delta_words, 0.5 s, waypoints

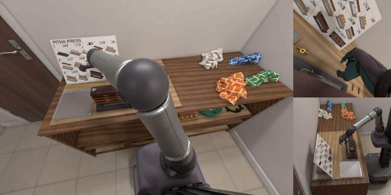R -197 471 506, 21 98 -5, -13 8 99, 15, tips 15 26 124, 16 68 125, 6 43 74, -10 40 66, -22 39 59. Base. Camera 600, 0 79 61, 100 0 0

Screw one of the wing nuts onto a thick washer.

R left 131 down 71 near 21 tipaway 4 cw 25 tipright 13 open 1t500500500i500500500m500500500r500500500l500500499 B500500500
